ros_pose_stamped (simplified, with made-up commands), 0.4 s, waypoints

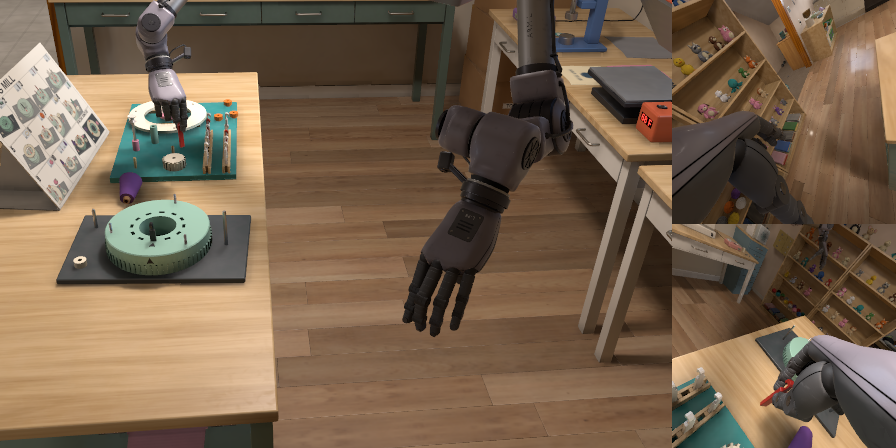R 254 -508 163, 0 6 -100, 44 90 5, 0, tips 16 38 124, 21 54 125, 5 45 63, -12 43 56, -28 40 51. L 592 424 327, 0 0 -100, -100 0 0, 96, tips 15 12 123, 26 -105 124, 5 -106 125, -16 -106 122, -40 -102 103. Base. Camera 1294 782 947, -66 -51 -55, -62 78 3
right_pose: {position: {x: 0.2545, y: -0.5084, z: 0.1628}, orientation: {x: -0.227, y: -0.973, z: -0.029, w: 0.008}}
right_gripper: {position: 0.0000}
right_thumb: {thumb_x: 0.0156, thumb_y: 0.0385, thumb_z: 0.1238}
right_index: {index_x: 0.0210, index_y: 0.0536, index_z: 0.1251}
right_middle: {middle_x: 0.0050, middle_y: 0.0447, middle_z: 0.0630}
right_ring: {ring_x: -0.0118, ring_y: 0.0433, ring_z: 0.0555}
right_little: {little_x: -0.0277, little_y: 0.0400, little_z: 0.0507}
left_pose: {position: {x: 0.5925, y: 0.4244, z: 0.3271}, orientation: {x: -0.707, y: 0.707, z: 0.000, w: 0.000}}
left_gripper: {position: 0.0960}
left_thumb: {thumb_x: 0.0150, thumb_y: 0.0120, thumb_z: 0.1231}
left_index: {index_x: 0.0259, index_y: -0.1054, index_z: 0.1244}
left_middle: {middle_x: 0.0050, middle_y: -0.1062, middle_z: 0.1253}
left_ring: {ring_x: -0.0161, ring_y: -0.1063, ring_z: 0.1217}
left_little: {little_x: -0.0397, little_y: -0.1020, little_z: 0.1032}
base: {forward: 0.0000, left: 0.0000, turn_left: 0.000}

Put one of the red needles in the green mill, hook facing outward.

right_pose: {position: {x: 0.3253, y: -0.4720, z: 0.1570}, orientation: {x: -0.456, y: -0.889, z: -0.029, w: -0.004}}
right_gripper: {position: 0.0004}
right_thumb: {thumb_x: 0.0185, thumb_y: 0.0485, thumb_z: 0.1207}
right_index: {index_x: 0.0200, index_y: 0.0441, index_z: 0.1211}
right_ring: {ring_x: -0.0117, ring_y: 0.0429, ring_z: 0.0559}
right_little: {little_x: -0.0275, little_y: 0.0400, little_z: 0.0507}
left_pose: {position: {x: 0.5924, y: 0.4244, z: 0.3271}, orientation: {x: -0.707, y: 0.707, z: 0.000, w: 0.000}}
